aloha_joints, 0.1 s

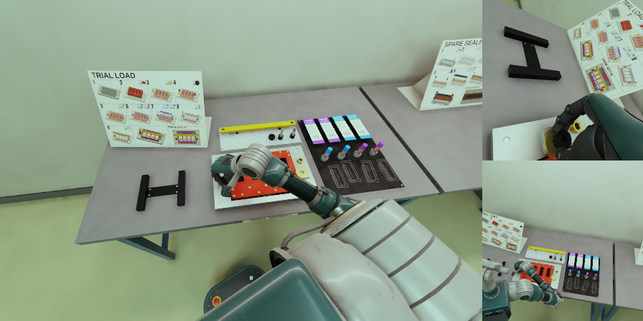R joints -3 37 -16 127 31 -70 9, 415 -141 941, 0 1 -100, 90 43 0, 17, tips 6 31 123, 25 58 124, 11 68 126, -10 41 57, -22 41 52. Torso joints 830. Base. Head -30 56. Camera 112 -36 1540, 48 -28 -83, -50 -87 0
[-0.057, 0.647, -0.279, 2.208, 0.543, -1.229, 0.159, 0.18, 0.006, 0.031, 0.123, 0.025, 0.058, 0.124, 0.011, 0.068, 0.126, -0.010, 0.041, 0.057, -0.022, 0.041, 0.052, 0.830, 0.000, 0.000, 0.000, -0.521, 0.979]

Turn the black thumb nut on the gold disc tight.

[-0.078, 0.575, -0.269, 2.236, 0.369, -1.303, 0.307, 0.03, 0.023, 0.062, 0.109, 0.021, 0.047, 0.119, 0.005, 0.047, 0.116, -0.010, 0.042, 0.057, -0.022, 0.042, 0.051, 0.831, 0.000, 0.000, 0.000, -0.518, 0.977]
